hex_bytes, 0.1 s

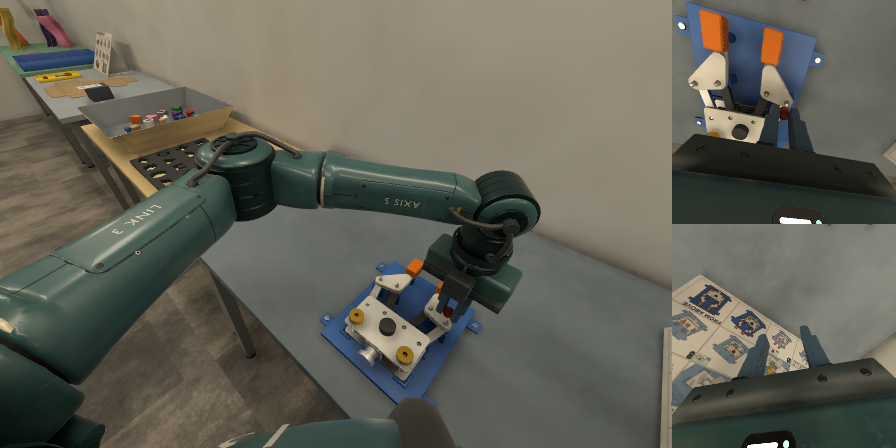R 424 286 156, 0 100 0, -10 0 100, 44. L 183 391 250, -1 100 0, 72 0 -69, 14. Base. Head 15 40. Camera 485, 0 64 76, 100 0 0

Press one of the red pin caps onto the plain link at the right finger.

8008008008008008009917FB80A80E800800800F1E800800800800800
